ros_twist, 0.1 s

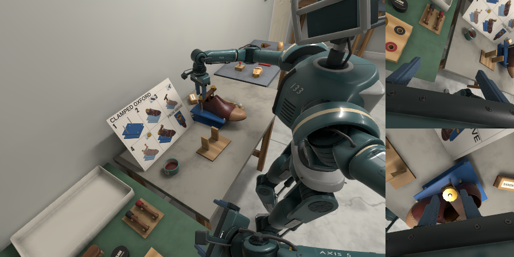R 498 -282 1031, 1 0 -100, 75 -66 0, 42. L 332 412 1077, 56 -48 -68, -29 -88 38, 110. Base. Camera 272 640 1634, 23 -71 -66, -97 -23 -9

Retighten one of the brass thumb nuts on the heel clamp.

right_twist: {linear: {x: 0.001, y: -0.007, z: -0.050}, angular: {x: 0.00, y: 0.00, z: 0.00}}
right_gripper: {position: 0.042}
left_twist: {linear: {x: 0.000, y: 0.000, z: 0.000}, angular: {x: 0.00, y: 0.00, z: 0.00}}
left_gripper: {position: 0.110}
cmd_vel: {linear: {x: 0.000, y: 0.000}, angular: {z: 0.00}}
